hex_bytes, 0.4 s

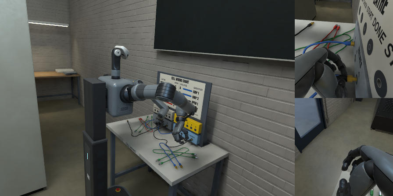R 269 581 1048, 44 86 -27, -77 20 -61, 8, tips 17 29 108, 25 63 109, 6 44 75, -13 40 67. L 181 761 1715, 46 80 37, 81 -22 -54, 0, tips 13 -35 108, 25 -55 111, 6 -45 64, -14 -43 56. Base. Camera 807, 2 27 96, 100 -6 0

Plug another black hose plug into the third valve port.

800800800800800800E84800800800800800800800800800800800800800800800800800800FFC800800800800800800800800800800800800800800800
